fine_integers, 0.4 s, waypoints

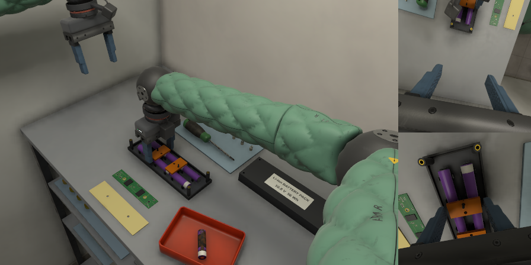R 853 -61 33, 0 0 -100, 81 -59 0, 64. L 945 110 228, -12 -17 -98, -81 58 0, 74. Base. Camera 208 -237 698, 74 8 -67, 14 -99 4
85347,-6111,3280,28007,14213,-19,6405,94467,10963,22782,13473,-26314,1386,7440,0,0,0

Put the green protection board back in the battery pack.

85289,-6187,3699,27946,14343,-13,6305,94461,10976,22811,13477,-26320,1381,7440,-1,-2,-3
